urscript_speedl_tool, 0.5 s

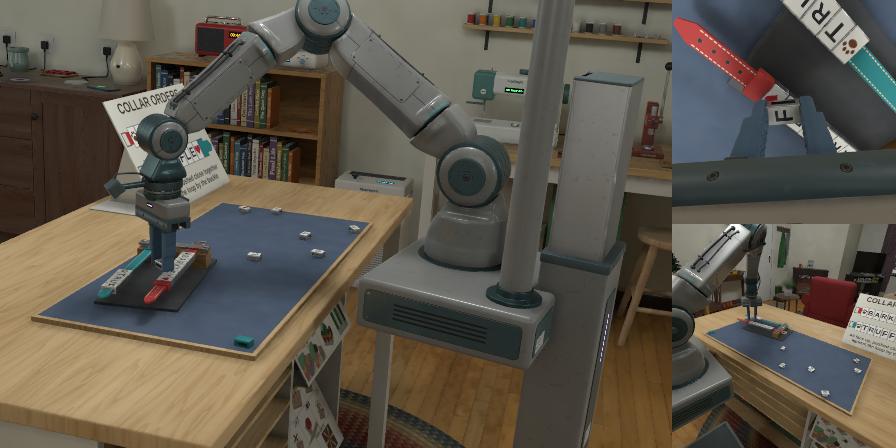R -274 516 1457, 1 100 1, -65 -1 76, 27. Camera 601, 2 28 96, 100 -6 0

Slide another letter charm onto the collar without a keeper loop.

speedl(in_tool([0.254, -0.048, 0.019, 0.00, 0.00, -1.27]), a=5)
rq_move(215)
